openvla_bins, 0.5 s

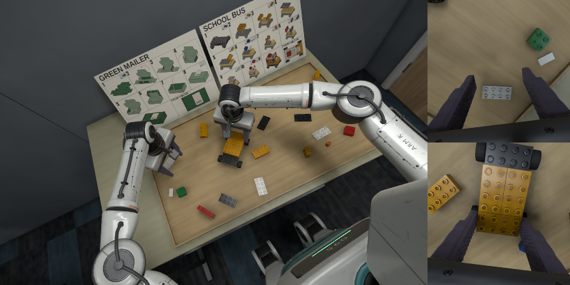R 90 -25 831, 17 39 91, -92 -27 29, 66. L -146 77 789, 17 39 90, -35 88 -32, 73. Base. Camera 811, -17 -39 -90

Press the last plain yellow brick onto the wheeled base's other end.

127 124 120 128 128 128 144 137 126 127 129 130 133 156 128 128 128
